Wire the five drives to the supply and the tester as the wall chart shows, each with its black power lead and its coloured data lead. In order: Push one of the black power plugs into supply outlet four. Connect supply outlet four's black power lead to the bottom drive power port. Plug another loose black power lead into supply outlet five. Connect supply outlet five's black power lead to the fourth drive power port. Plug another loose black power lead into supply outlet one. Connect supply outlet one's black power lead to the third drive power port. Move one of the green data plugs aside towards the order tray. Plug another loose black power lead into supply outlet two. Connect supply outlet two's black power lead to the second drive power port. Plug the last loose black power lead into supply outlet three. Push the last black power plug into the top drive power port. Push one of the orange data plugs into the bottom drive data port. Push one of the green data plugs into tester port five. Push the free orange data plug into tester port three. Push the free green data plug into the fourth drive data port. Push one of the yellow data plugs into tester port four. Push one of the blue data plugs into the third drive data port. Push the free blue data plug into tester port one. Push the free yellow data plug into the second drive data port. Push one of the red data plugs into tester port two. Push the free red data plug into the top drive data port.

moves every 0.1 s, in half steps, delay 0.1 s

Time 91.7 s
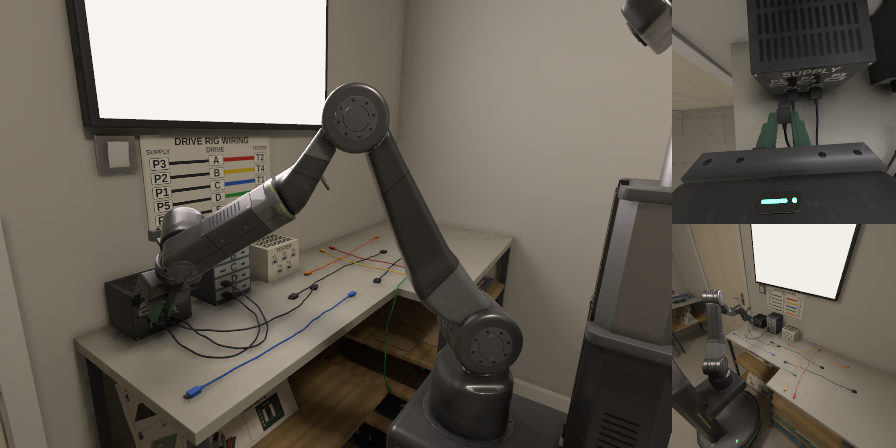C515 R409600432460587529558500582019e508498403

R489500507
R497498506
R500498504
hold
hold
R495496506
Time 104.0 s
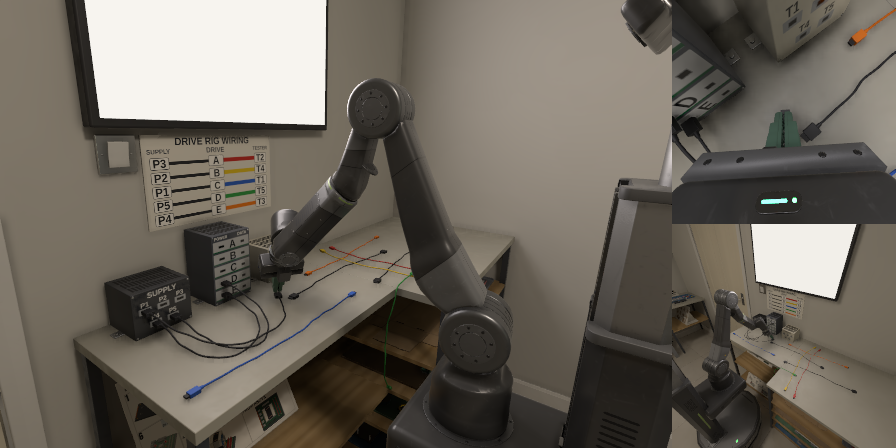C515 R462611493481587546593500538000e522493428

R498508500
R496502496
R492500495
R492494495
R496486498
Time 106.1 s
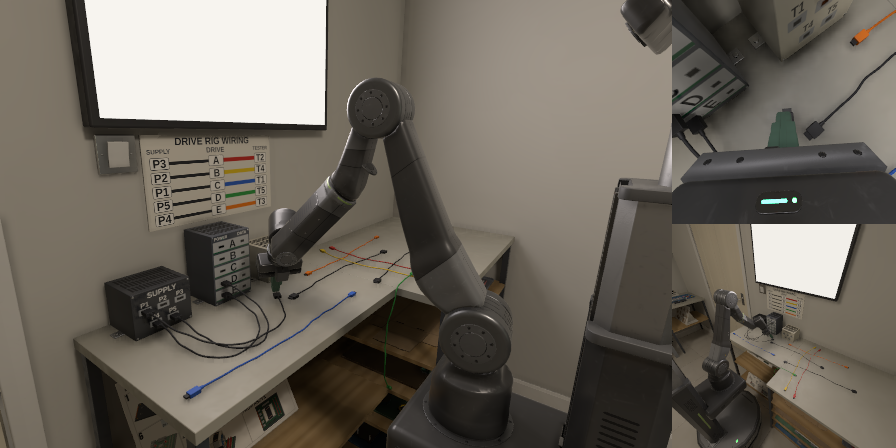C515 R461609491481587546592500538000e522492427

hold
R504496498
R502498498
hold
hold
hold
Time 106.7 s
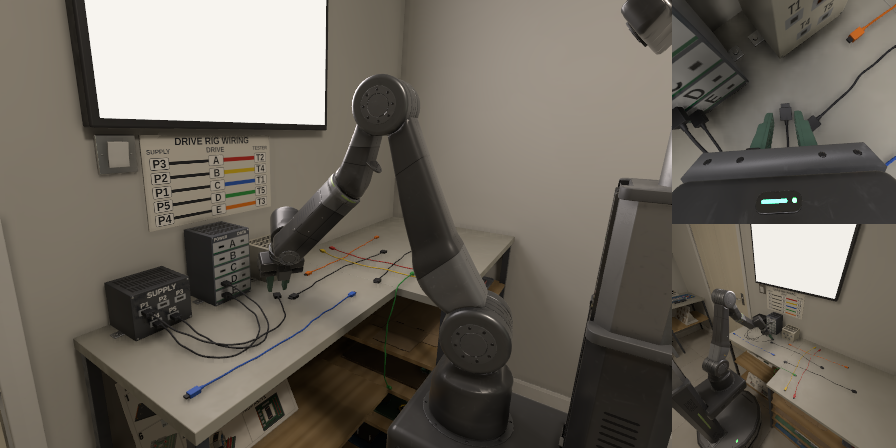C515 R462608490481587546593500538029e524491426

R502512504
R503526506500498500500
R501526506
R500518504
R502512502
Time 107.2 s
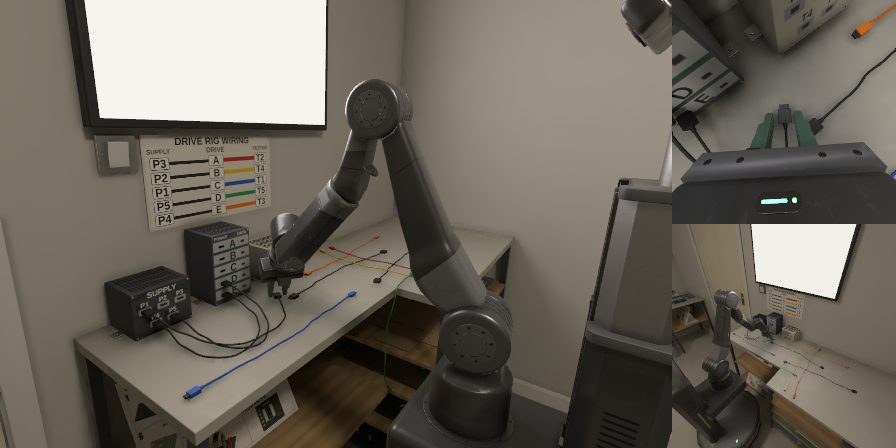C515 R462613491481587546592500539029e521493428

R502506502
R502502500
hold
hold
R502500498502500500471
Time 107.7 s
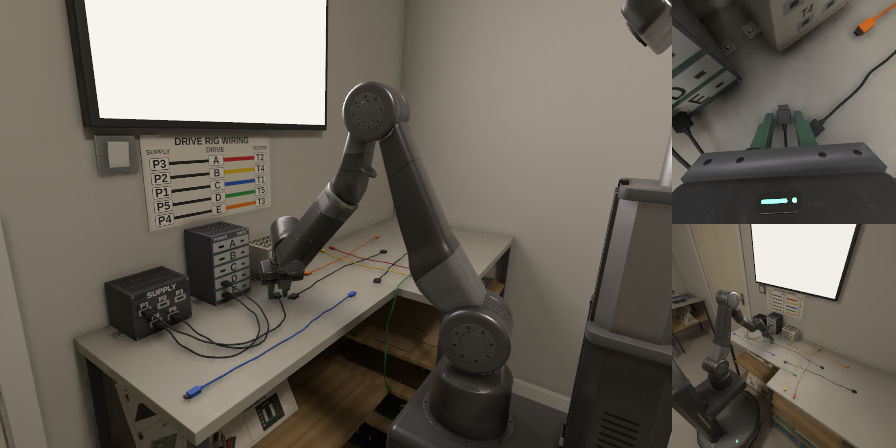C515 R462615491481587546592500539029e520494429

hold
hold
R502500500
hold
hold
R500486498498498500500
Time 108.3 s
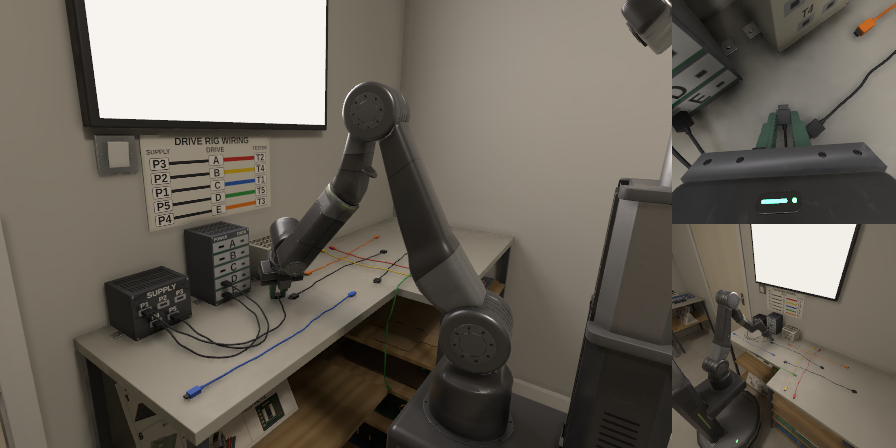C515 R462615491481586547592500539019e520494429

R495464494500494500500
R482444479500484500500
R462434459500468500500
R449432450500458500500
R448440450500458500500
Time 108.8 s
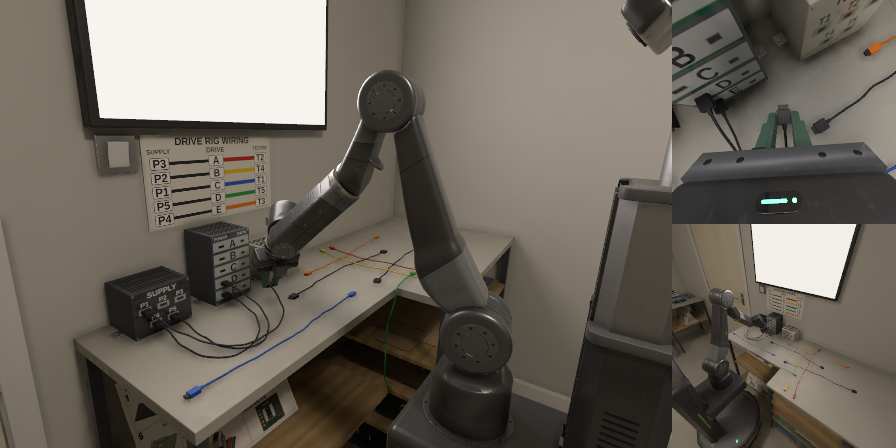C515 R456602485473587542584500554020e526490424

R454452456498462500500
R465462465498470500500
R464472473500474500500
R456484480500476500500
R453496488500480500500
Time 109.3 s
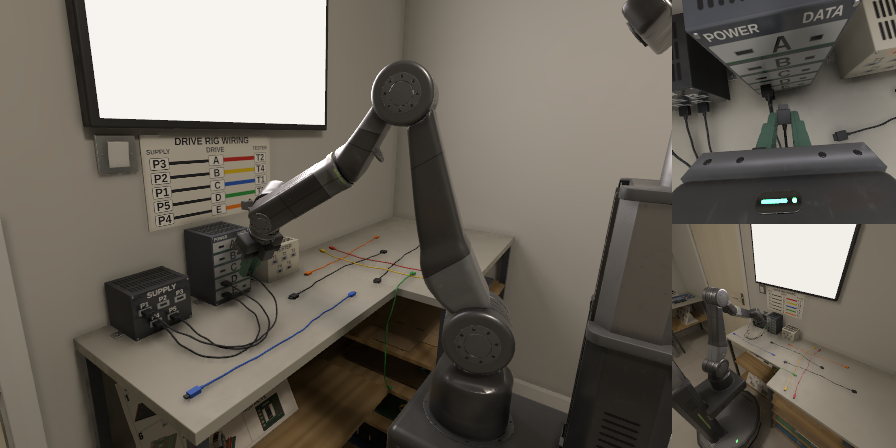C515 R444592476462587532564500577019e531487418

R460504499500488500500
R472506506
R487504509
R495498506
R498498502
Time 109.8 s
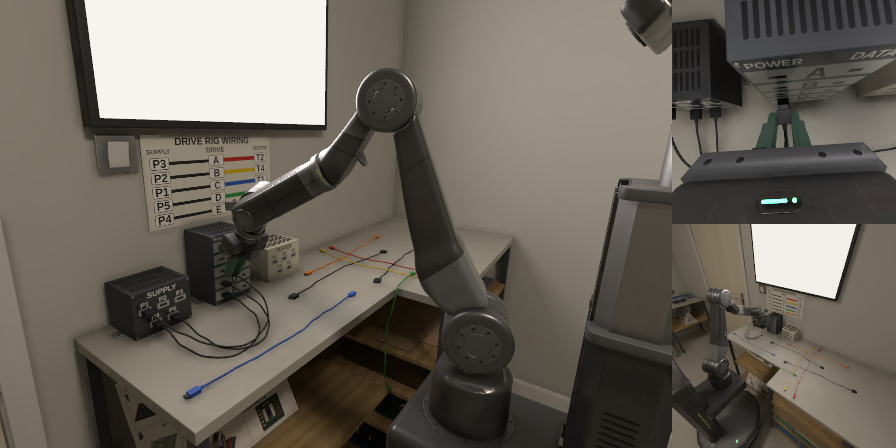C515 R436593476460587529558500581019e525490420

hold
R500498500
hold
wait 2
R494498505500498500500
R489498509
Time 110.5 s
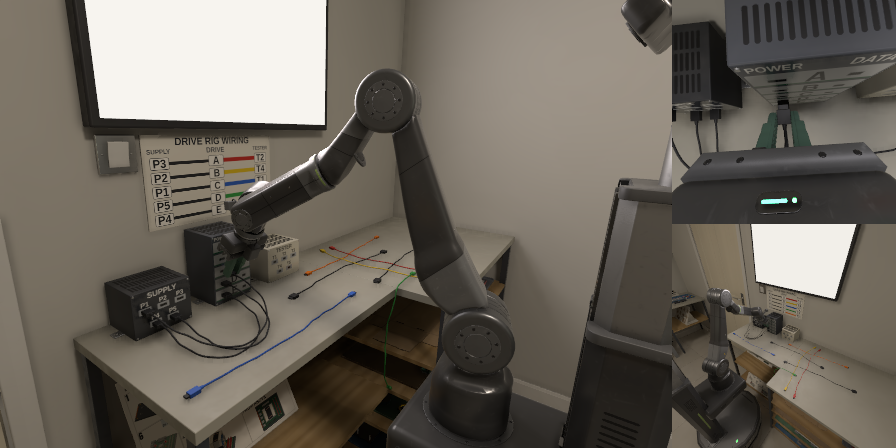C515 R435593477460587529558500581019e524490420

R487500509
R489498507
R489498509
R485498511
R481498514
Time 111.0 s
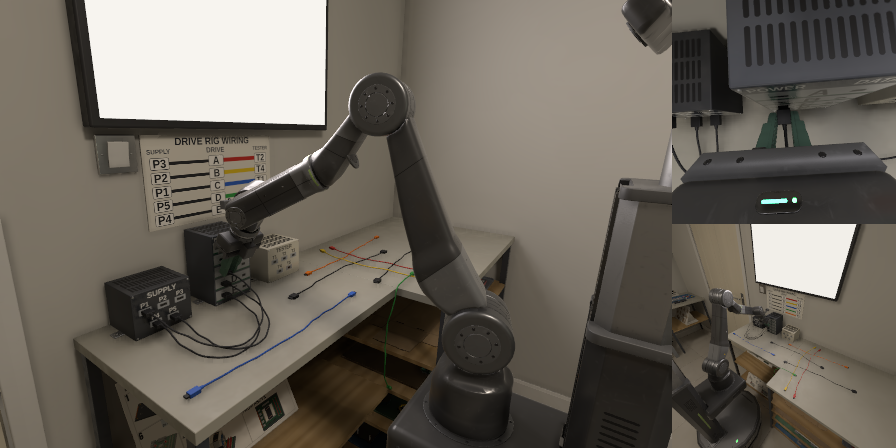C515 R432593479460587528557500582019e522492422

R477500516
hold
hold
R494500505
R504500500
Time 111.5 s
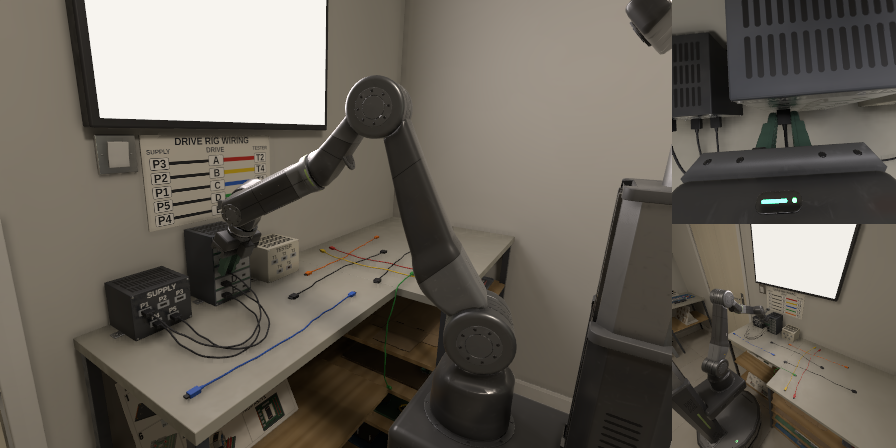C515 R431593479461588527558500582019e520493422

R506498497
hold
hold
R504498500500500500510
R504498500500500500508
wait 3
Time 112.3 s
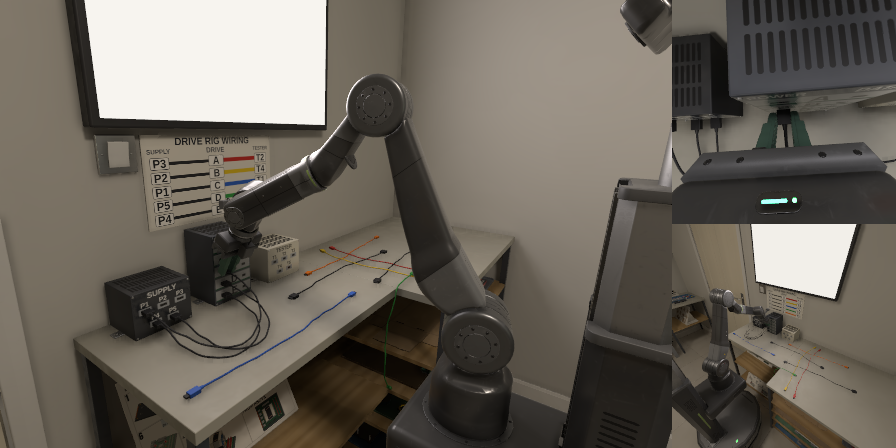C515 R431593479459587528557500582019e521492422

hold
hold
hold
R504496498
R516484497
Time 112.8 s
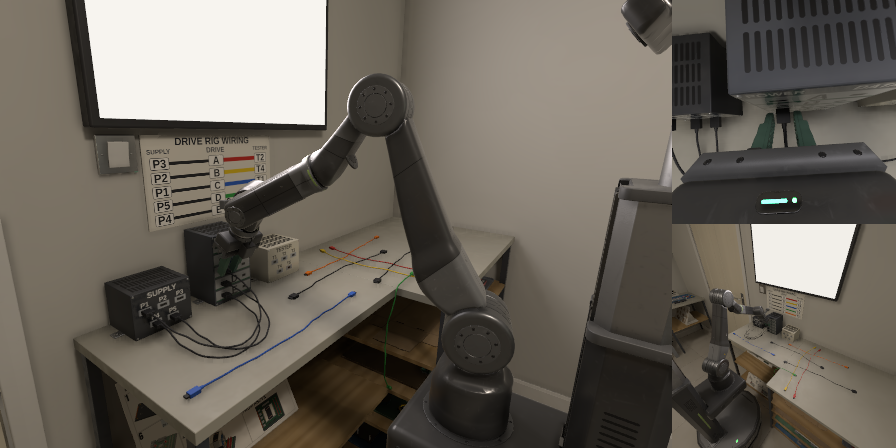C515 R432593479460587528557500582027e521492422

R532470495500504500500
R557476509500514500500
R578490525500524500500
R596504540500534500500
R608510547500538502500
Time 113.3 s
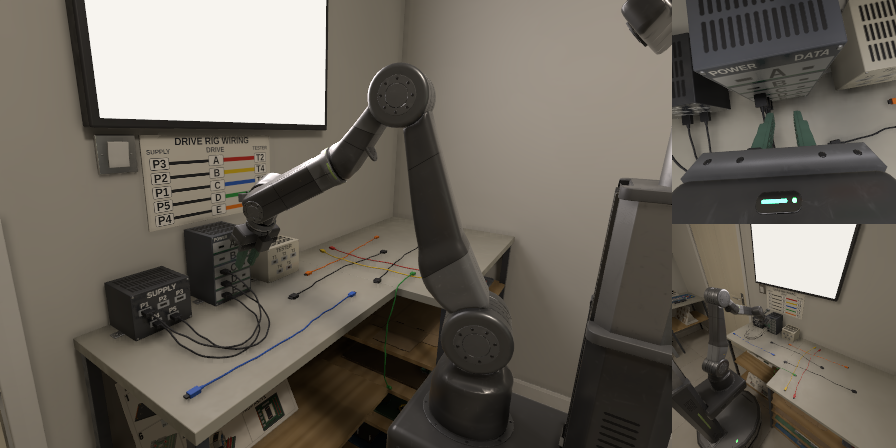C515 R446589482464587533567500574027e530488420

R613514550500538500500
R613514550500540500500
R613514550502540500500
R613514550502540500500
R613514548500540498500
